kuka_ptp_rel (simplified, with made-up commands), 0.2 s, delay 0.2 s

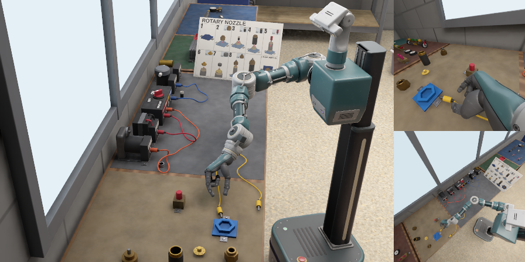R joints 86 -8 -99 67 44 -42 117, 607 341 54, 3 68 -73, 100 -5 -1, 16, tips 15 25 125, 15 69 126, 6 43 74, -10 40 66, -21 39 59. Torso joints 614. Base. Camera 968 1658 1128, -18 -84 -52, -98 21 0

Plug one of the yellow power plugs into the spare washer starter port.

PTP_REL {A1 -3.00, A2 -2.39, A3 3.30, A4 -4.04, A5 -1.21, A6 -0.66, A7 -3.78}
GRIP(15.8)
SET_torso({t1 2.2})
